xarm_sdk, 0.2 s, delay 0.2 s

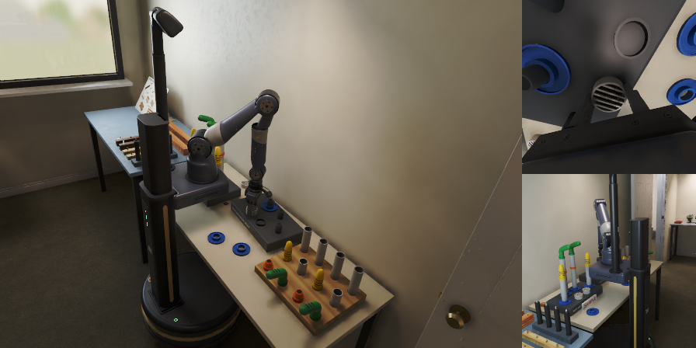R 248 -172 88, -3 5 -100, -84 -54 0, 56. Base. Camera -613 -1268 1085, 55 67 -49, 80 -60 8
arm.set_servo_cartesian([247.9, -171.9, 87.6, 179.9, 3.5, -57.2])
arm.set_gripper_position(435)
base.move(0.0, 0.0, 0.0)

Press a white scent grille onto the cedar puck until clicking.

arm.set_servo_cartesian([248.2, -171.5, 71.0, 179.7, 3.7, -57.6])
arm.set_gripper_position(336)
